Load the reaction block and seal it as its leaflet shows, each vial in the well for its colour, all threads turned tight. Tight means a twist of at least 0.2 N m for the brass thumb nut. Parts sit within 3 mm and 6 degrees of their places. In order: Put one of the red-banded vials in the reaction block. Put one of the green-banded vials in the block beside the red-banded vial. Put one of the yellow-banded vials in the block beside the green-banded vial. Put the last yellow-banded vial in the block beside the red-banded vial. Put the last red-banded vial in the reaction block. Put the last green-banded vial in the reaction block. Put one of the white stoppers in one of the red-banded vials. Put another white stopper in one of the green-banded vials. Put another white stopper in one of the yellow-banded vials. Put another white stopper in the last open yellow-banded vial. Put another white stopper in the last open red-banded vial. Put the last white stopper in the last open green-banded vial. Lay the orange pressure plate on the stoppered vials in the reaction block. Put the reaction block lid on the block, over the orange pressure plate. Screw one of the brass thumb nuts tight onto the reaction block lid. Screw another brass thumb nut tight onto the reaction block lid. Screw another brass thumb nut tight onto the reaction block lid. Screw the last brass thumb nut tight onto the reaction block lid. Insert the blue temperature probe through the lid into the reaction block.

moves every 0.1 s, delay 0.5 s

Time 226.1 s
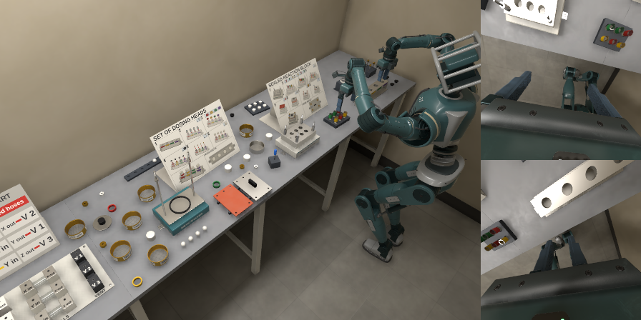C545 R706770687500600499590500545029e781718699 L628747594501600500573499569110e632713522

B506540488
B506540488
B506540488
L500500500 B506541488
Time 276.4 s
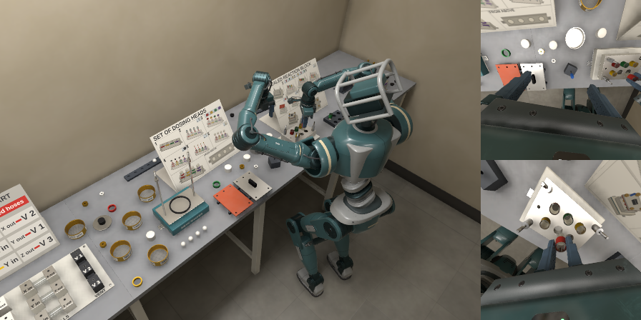C545 R583784599500600500495500600020e654722626 L523747566501600500588499547110e507713495

R500502500
R500504500
R500506500
R500506500
R500505500
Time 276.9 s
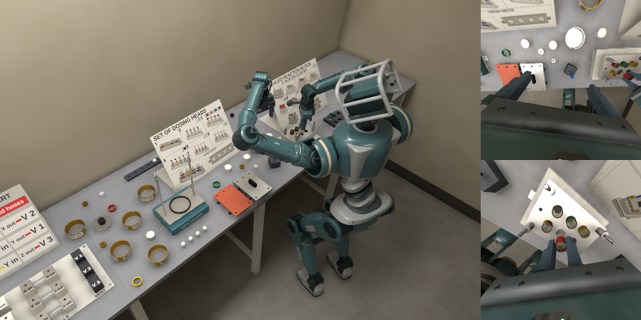C545 R583786598500600500495500600020e652723626 L523747566501600500588499547110e507713495

R500505500
R500506500
R500506500
R500506500
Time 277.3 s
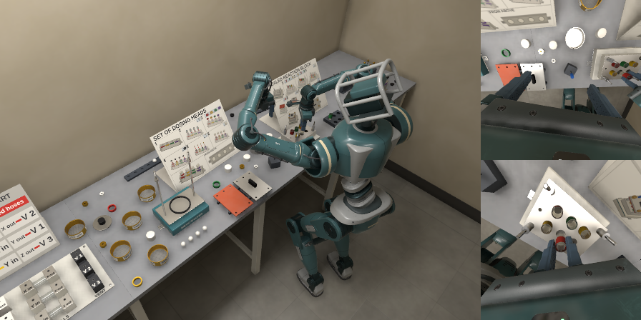C545 R583788598500600500495500600020e652724626 L523747566501600500588499547110e507713495

R500506500
R500506500e500500500
R500505500e500500500
R500505500
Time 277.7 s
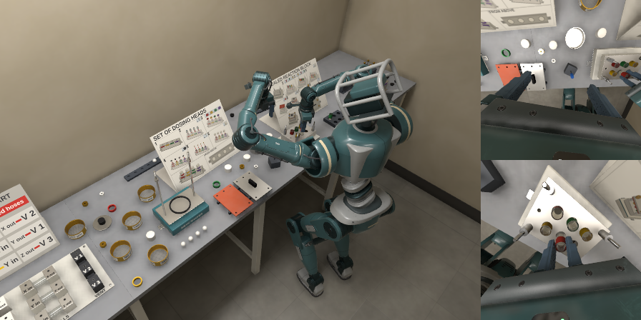C545 R583790598500600500495500600020e652725627 L523747565501600500588499547110e507713495

R500506500
R500506500
R500505500
R500503500
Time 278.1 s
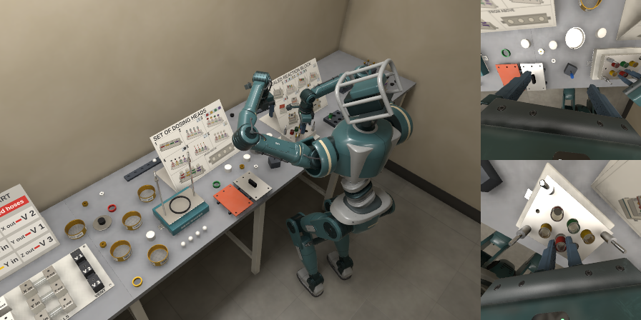C545 R583793598500600500495500600020e651726627 L523747566501600500588499547110e507713495

hold
hold
R500502500500500500510
R500502500500500500506
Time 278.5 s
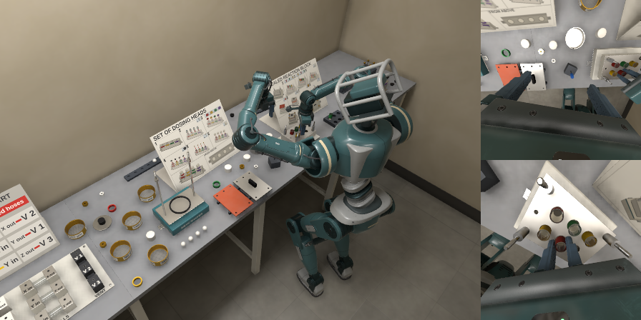C545 R583795598500600500495500600020e651727627 L523747566501600500588499547110e507713495

hold
hold
R501494500
R501483500
R503472503
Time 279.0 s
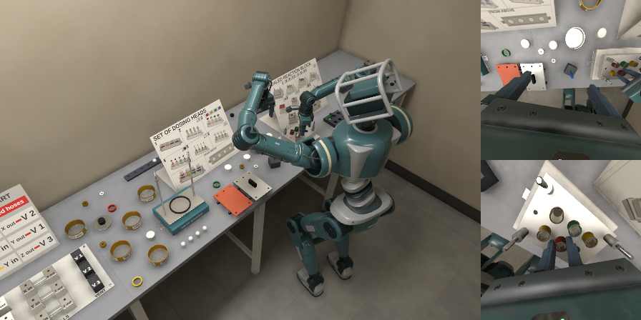C545 R583796598500600500495500600025e651728627 L523747565501600500588499547110e507713495

R509466510e515482499
R517468518500502500503
R525475526500507500500
R530485531500513500500
